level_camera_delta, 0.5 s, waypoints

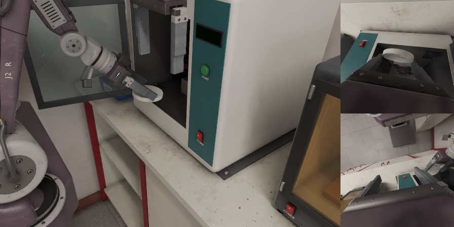R -22 215 544, 0 100 0, -58 0 82, 110. L -73 416 791, 70 66 27, -36 1 93, 96. Camera 1506, 0 54 84, 100 0 0

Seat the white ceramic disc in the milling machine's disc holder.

R501500500500500500500 L627487612507489486483
